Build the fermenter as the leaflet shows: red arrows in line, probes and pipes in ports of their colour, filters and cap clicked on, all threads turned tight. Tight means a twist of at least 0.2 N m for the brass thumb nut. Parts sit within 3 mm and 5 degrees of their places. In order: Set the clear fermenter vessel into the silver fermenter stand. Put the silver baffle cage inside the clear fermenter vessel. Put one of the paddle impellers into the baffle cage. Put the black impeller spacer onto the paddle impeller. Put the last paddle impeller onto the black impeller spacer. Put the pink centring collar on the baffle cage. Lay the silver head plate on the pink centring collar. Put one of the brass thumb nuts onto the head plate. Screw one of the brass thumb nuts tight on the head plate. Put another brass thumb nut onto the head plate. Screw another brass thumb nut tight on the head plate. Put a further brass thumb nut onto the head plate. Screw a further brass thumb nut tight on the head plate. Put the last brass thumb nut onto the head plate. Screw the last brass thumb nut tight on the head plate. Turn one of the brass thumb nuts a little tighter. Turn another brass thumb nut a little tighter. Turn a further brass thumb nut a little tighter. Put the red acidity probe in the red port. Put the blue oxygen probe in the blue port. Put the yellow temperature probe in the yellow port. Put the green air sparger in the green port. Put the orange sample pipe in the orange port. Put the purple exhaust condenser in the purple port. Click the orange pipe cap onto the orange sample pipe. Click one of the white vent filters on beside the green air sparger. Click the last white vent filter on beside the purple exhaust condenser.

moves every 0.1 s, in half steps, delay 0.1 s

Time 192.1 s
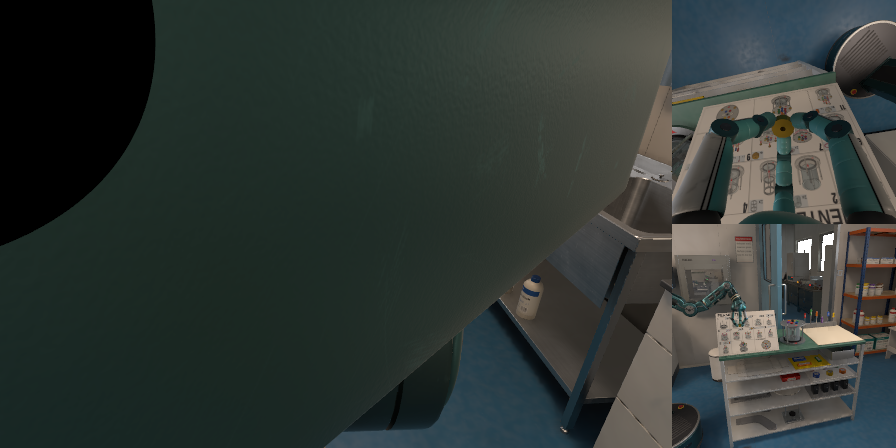C525 R504607439500600500441500419020t500480653i515509653m485509652e497579366

R506508500501502498500t500509496i487494494m506495497
Ri487494494m506495497
Ri487494494m506495497
Ri487494494m507495497
Ri487494494m507495497
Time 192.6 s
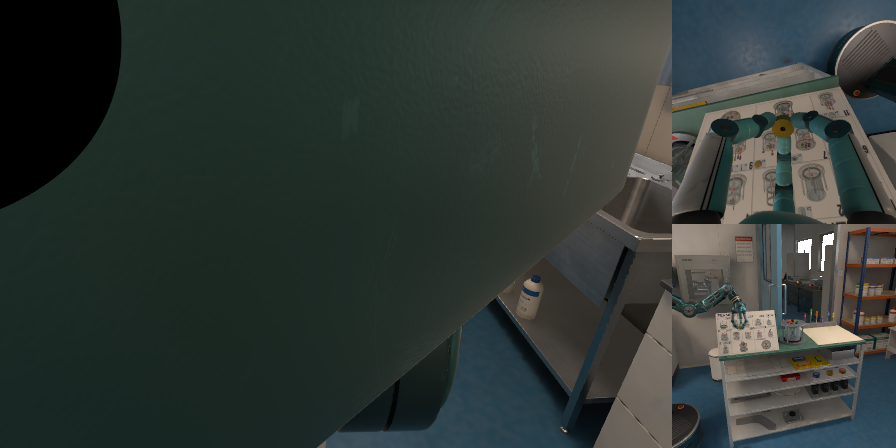C525 R504608439500600500440500420021t500480653i515509653m484509652e497579366

Ri487494493m507495496 B503500499
Ri487495493m507495496 B511500495
Ri487495493m507494496 B524500491
Ri487495494m507495497 B538500491
Ri487495494m507495497 B549500492
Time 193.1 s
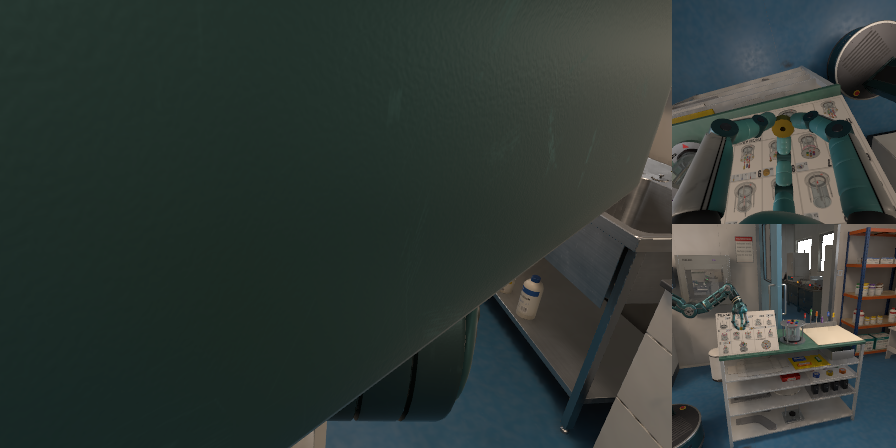C525 R517607444501600501437501423020t500480653i515509652m484509652e507579371

Ri487495494m507495497 B558501488
R503502503499500502500i487495494m507494496 B563501484
Ri487495494m507494496 B567501480
Ri487495494m507494496 B567500477
Ri487495494m507494496 B565501477
